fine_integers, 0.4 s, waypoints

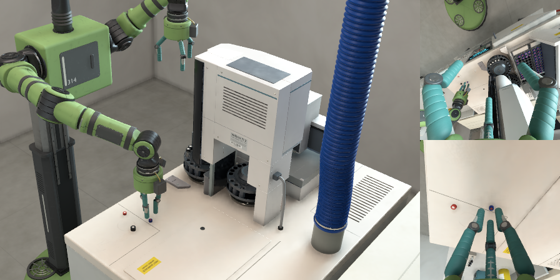R 617 -161 41, 0 0 -100, 57 82 0, 24. L 425 155 348, 0 0 -100, 0 100 0, 102. Camera 1555 -1031 1096, -54 65 -53, 76 65 4
61698,-16137,4122,9441,29938,15,2350,42522,15487,34814,-26,31414,-22,10200

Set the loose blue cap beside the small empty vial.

62025,-15954,1449,9438,29946,15,2351,42535,15496,34811,-26,31413,-22,10200
